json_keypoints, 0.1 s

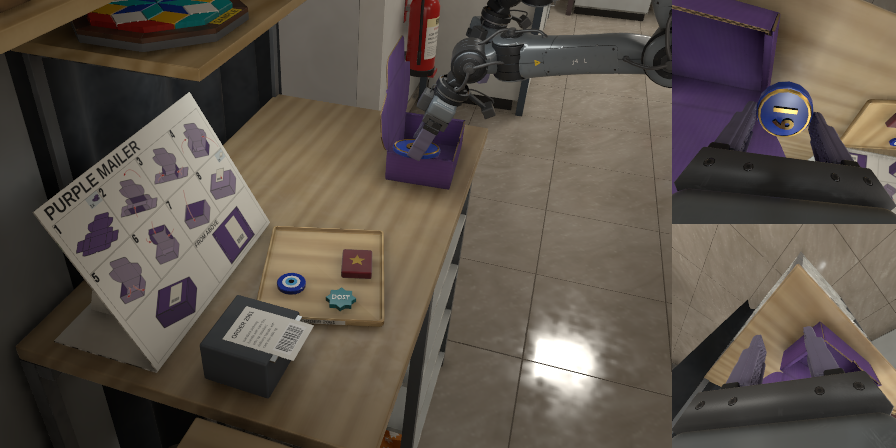R 321 -129 160, 21 2 -98, -83 54 -16, 50. L 349 201 118, 39 6 -92, -17 99 0, 69. Base. Camera 16 1374 771, 33 -74 -58, -91 -41 1
{"right": {"points": [296.3, -131.8, 277.3, 350.1, -148.2, 165.6, 292.0, -110.1, 154.3]}, "left": {"points": [303.0, 192.9, 228.0, 341.6, 244.4, 117.5, 356.9, 156.9, 117.7]}, "base": [0.0, 0.0, 0.000]}

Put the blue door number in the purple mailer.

{"right": {"points": [296.5, -132.0, 277.3, 350.3, -148.4, 165.6, 292.2, -110.2, 154.2]}, "left": {"points": [315.7, 142.4, 226.5, 355.5, 191.0, 115.9, 368.6, 107.6, 116.2]}, "base": [-0.1, 0.0, 0.000]}
